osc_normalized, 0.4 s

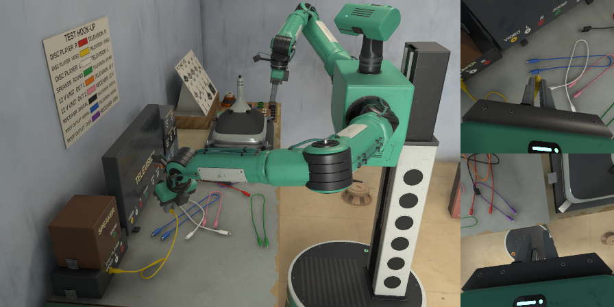R 373 -197 270, 15 0 -99, 0 -100 0, 22. L 660 414 134, 35 -35 -87, -70 -71 0, 10. Base. Camera 357 1402 809, 11 -89 -44, -99 -11 -2

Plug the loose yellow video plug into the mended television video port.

[0.002, -0.001, -0.001, 0.000, 0.000, 0.000, 0.60, 0.320, -0.111, -0.204, 0.005, 0.006, 0.726, 0.99, 0.000, 0.000, 0.000]
